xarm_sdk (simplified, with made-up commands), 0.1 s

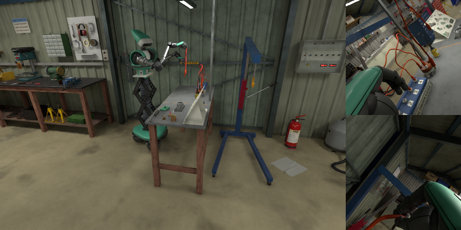R 568 51 1418, 71 24 -66, 63 20 75, 0, tips 16 40 125, 25 52 126, 7 51 126, -10 43 56, -22 42 51. L 421 397 1173, 25 -27 -93, -66 66 -37, 46, tips 15 -16 124, 24 -78 126, 7 -77 126, -10 -40 66, -21 -39 59. Base. Camera 1058 -2372 1574, -26 88 -39, 96 26 -4
right.set_servo_cartesian([567.5, 50.5, 1417.5, 131.7, -0.6, 108.1])
right.set_gripper_position(0)
right.move_thumb(15.5, 40.3, 125.4)
right.move_index(25.5, 51.7, 126.2)
right.move_middle(6.5, 50.9, 125.9)
right.move_ring(-10.0, 43.2, 55.8)
right.move_little(-21.7, 41.9, 50.6)
left.set_servo_cartesian([420.6, 397.1, 1172.9, -158.5, -0.4, -135.3])
left.set_gripper_position(409)
left.move_thumb(15.0, -16.3, 124.5)
left.move_index(23.6, -77.5, 125.8)
left.move_middle(6.8, -77.5, 125.7)
left.move_ring(-9.8, -40.0, 66.1)
left.move_little(-21.2, -39.2, 59.4)
base.move(0.0, 0.0, 0.0)

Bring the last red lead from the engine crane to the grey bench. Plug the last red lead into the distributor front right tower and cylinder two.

right.set_servo_cartesian([567.8, 47.7, 1418.0, 131.6, -0.7, 108.1])
right.move_thumb(17.3, 64.3, 115.6)
right.move_index(20.9, 39.0, 121.2)
right.move_middle(5.3, 40.9, 120.4)
left.set_servo_cartesian([420.5, 395.0, 1173.8, -158.6, -0.3, -135.3])
base.move(-0.1, -0.3, 0.0)
